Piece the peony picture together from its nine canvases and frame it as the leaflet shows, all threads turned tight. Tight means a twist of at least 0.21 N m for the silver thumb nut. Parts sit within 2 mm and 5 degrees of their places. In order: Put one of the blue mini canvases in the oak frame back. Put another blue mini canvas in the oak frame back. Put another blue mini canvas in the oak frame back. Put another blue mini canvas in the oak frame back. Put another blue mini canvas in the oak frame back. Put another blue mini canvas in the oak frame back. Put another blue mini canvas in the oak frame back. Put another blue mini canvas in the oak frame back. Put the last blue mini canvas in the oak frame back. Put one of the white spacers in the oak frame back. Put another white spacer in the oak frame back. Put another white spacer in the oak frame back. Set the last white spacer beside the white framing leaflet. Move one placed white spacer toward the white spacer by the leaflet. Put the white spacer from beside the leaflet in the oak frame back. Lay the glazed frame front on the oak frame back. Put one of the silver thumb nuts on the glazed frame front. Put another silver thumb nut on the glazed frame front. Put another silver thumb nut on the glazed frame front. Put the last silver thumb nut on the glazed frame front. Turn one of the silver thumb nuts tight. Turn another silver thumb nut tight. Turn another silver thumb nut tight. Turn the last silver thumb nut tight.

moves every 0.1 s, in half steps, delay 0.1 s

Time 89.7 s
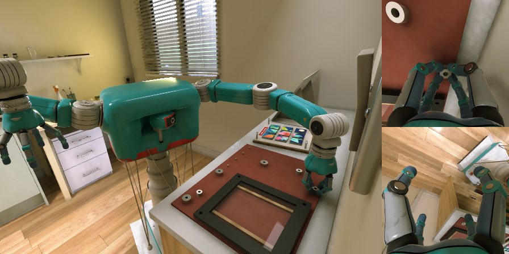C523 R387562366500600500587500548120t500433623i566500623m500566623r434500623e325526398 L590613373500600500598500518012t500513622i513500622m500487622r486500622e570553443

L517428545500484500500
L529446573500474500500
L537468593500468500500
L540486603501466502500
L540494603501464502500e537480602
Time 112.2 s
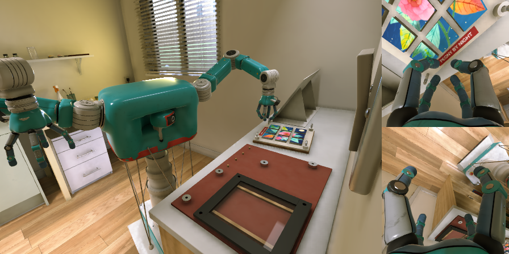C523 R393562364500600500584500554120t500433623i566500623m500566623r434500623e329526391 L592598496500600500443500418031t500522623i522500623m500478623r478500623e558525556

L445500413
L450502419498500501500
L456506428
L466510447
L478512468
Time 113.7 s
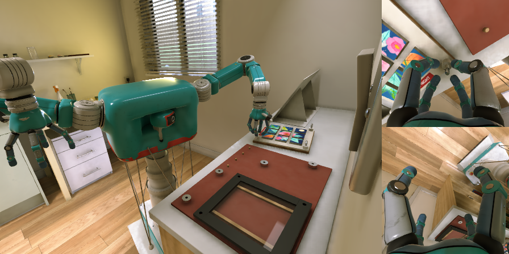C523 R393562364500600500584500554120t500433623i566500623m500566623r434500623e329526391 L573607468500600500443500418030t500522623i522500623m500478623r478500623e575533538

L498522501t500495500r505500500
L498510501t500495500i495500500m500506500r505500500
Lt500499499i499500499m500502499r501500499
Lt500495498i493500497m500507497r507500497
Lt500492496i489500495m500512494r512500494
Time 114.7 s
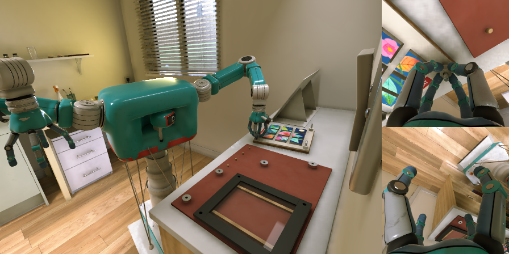C523 R393562364500600500584500554120t500433623i566500623m500566623r434500623e329526391 L573608468500600500443500418014t500514623i514500622m500487622r486500622e576534537

L543442564t500491496i490500495m500511495r511500495e448472562
L559460586t500490495i489500494m500512493r513500493e438474568
L566482596t500492496i490500495m500511494r511500495e439480561
L568494601t500493497i492500496m500510495r509500496
L565498600
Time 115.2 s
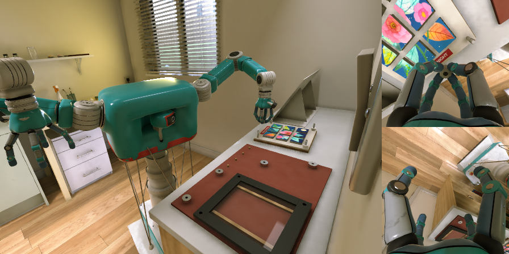C523 R393561364500600500584500554120t500433623i566500623m500566623r434500623e329526391 L587598488500600499443499418014t500514623i513500622m500487622r486500622e563527552

L563500595
L559500586t500493496
L544504566502500499500
L528508545e492504508
L514504522
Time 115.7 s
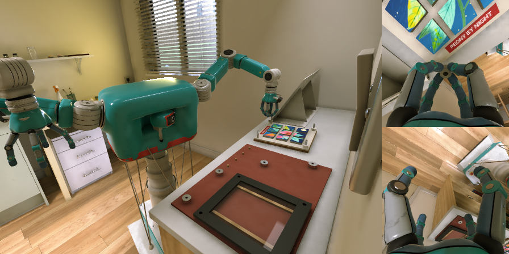C523 R393562364500600500584500554120t500433623i566500623m500566623r434500623e329526391 L601599510500600500443499418014t500514622i514500622m500487622r486500622e553524559

hold
hold
L500498500
hold
hold
L506488499500504500500
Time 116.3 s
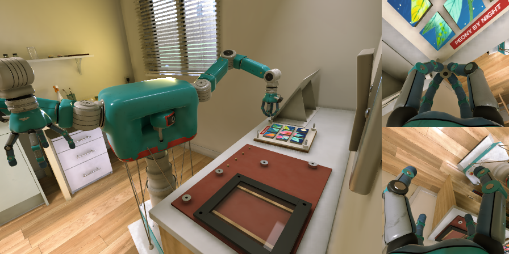C523 R393562364500600500584500554120t500433623i566500623m500566623r434500623e329526391 L603600512500600500443500418014t500514622i514500622m500487622r486500622e553525559

L515482500500506500500
L521492498500506500500
L523504497500508500500
L514506498
hold
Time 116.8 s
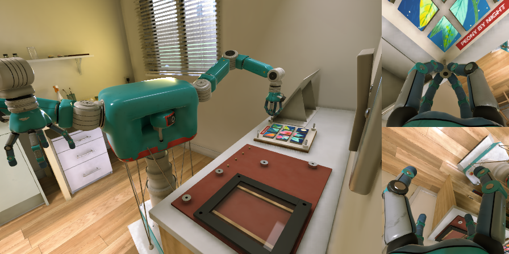C523 R393562364500600500584500554120t500433623i566500623m500566623r434500623e329526391 L607599511500600500438500421014t500514622i514500622m500487622r486500622e555525558

hold
L498502510
L496506517
L497510514
L499514507m499509496r510501495
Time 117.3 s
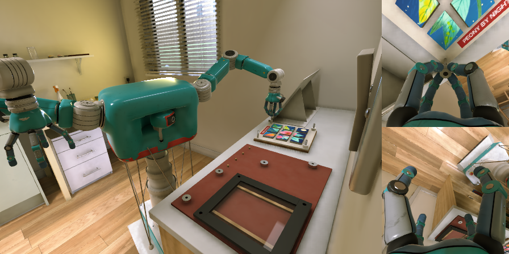C523 R393562364500600500584500554120t500433623i566500623m500566623r434500623e329526391 L607600513500600500438500421014t500514622i514500622m500487622r486500622e555525558

L499514503
L500510500
L500504500
hold
hold
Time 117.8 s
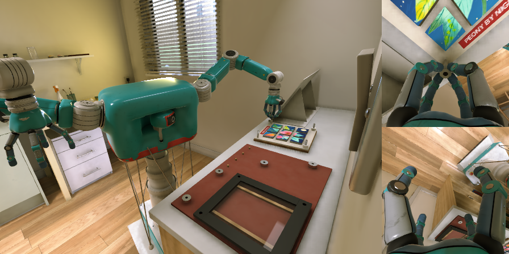C523 R393562364500600500584500554120t500433623i566500623m500566623r434500623e329526391 L607603514500600500438500421014t500514622i514500622m500486623r486500622e556525558

L498514501
L500530500
L500534500
L500530500t500495498i493500497m499507497r507501497
L498516501t500498499i498500499m500503499r503500499
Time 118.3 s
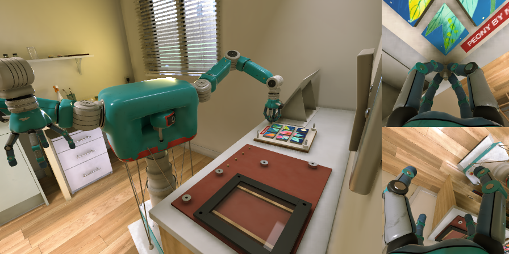C523 R393562364500600500584500554120t500433623i566500623m500566623r434500623e329526391 L607610514500600500438500421014t500514622i514500622m500486623r486500622e557526556

L501504502t500501500i501500500m500499500r499500500
Lt500502500i502500500m500498500r498500500
Lt500503500i503500500m500497500r497500500
L498494501t500503500i503500500m500497500r497500500
L498488501m500496500
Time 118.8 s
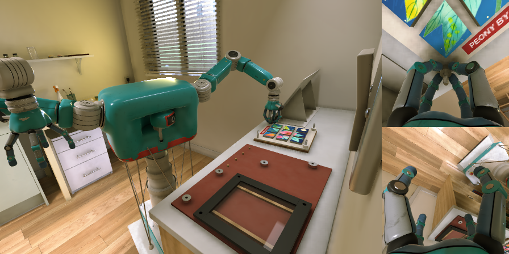C523 R393562364500600500584500554120t500433623i566500623m500566623r434500623e329526391 L607611514500600500438500421019t500517623i516500622m500484623r483500623e558526556

L500472500t500502500r498500500
L500454504t500504500i504500501m500496500r496500500
L500442524i504500501e472496521
L501442548m500497500e462496527
L501466572e459494526
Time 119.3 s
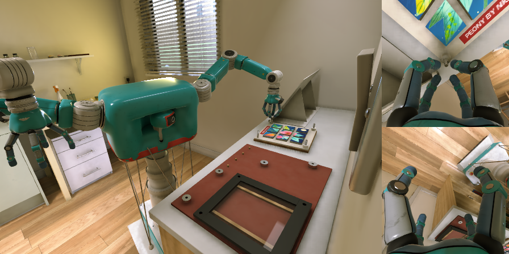C523 R393562364500600500584500554120t500433623i566500623m500566623r434500623e329526391 L607601518500600500438500421029t500521623i520500623m500479623r479500623e554525559

L500496581502502499500e464494522
L500518561
L500526535i501500500
L499518513
hold
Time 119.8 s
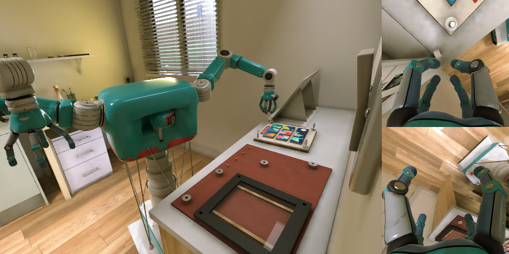C523 R393562364500600500584500554120t500433623i566500623m500566623r434500623e329526391 L607602532500600500438500422031t500522623i522500623m500478623r478500623e547524563

L500500500
hold
hold
hold
L498506501
L496518502
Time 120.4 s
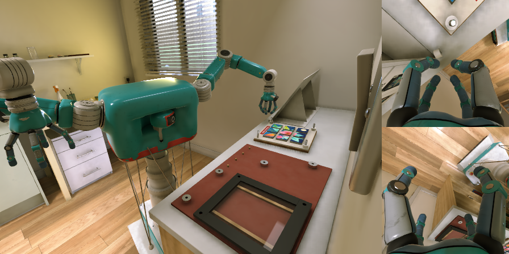C523 R393562364500600500584500554120t500433623i566500623m500566623r434500623e329526391 L607603533500600500438501422031t500522623i522500623m500478623r478500623e547524563

L497524503
L499526503
L498524501
L498520501
L500512500
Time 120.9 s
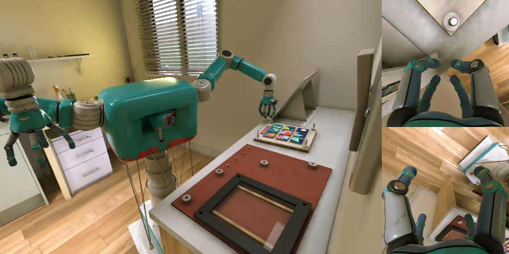C523 R393562364500600500584500554120t500433623i566500623m500566623r434500623e329526391 L607609533500600500438500422031t500522623i522500623m500478623r478500623e549525562

L500508500
hold
hold
hold
L501500502
hold
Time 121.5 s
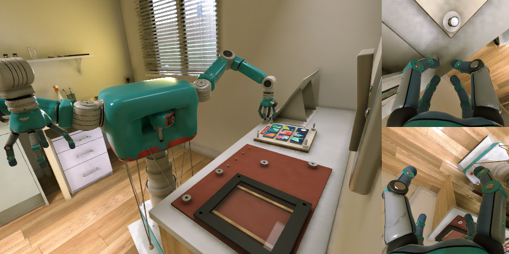C523 R393562364500600500584500554120t500433623i566500623m500566623r434500623e329526391 L607612533500600500438501422031t500522623i522500623m500478623r478500623e550525562

L500500500
hold
Li501500501
hold
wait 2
L497500497
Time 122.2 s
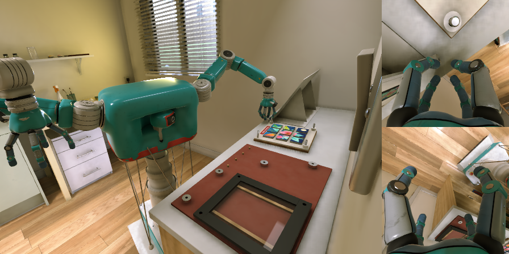C523 R393562364500600500584500554120t500433623i566500623m500566623r434500623e329526391 L607612533501600500438501422031t500522623i521500623m500478623r478500623e550525562

L494500496i502500501
L491500495
L489500496
L489500496
L491500495i503500502
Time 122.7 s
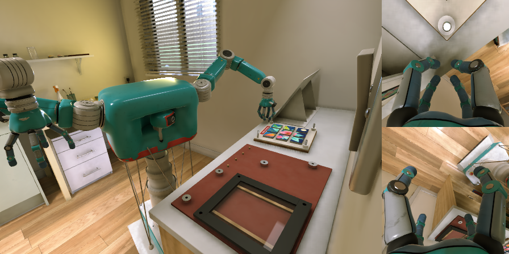C523 R393562364500600500584500554120t500433623i566500623m500566623r434500623e329526391 L605612532501600500438501422031t500522623i521500623m500478623r478500623e549525562

L491500495
L489500496
L489498496i500500499
L492498497i499500499
L494496496
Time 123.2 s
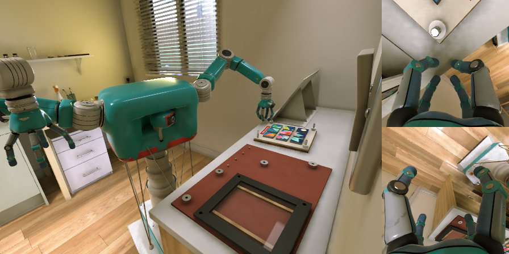C523 R393562364500600500584500554120t500433623i566500623m500566623r434500623e329526391 L603612530500600500438501422031t500522623i523500624m500478623r478500623e548524562

L494492496
L499486498e494504507
L507474497
L517468495
L527474493498500501500
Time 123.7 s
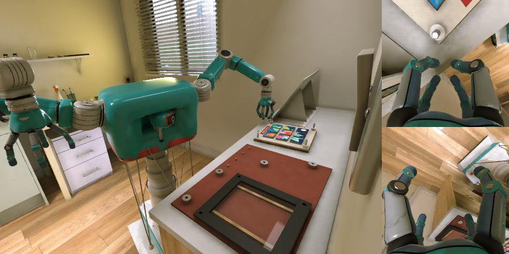C523 R393561364500600500584500554120t500433623i566500623m500566623r434500623e329526391 L603608529500600500438501422031t500522623i523500623m500478623r478500623e547524563

L533484490
L523494492
hold
hold
hold
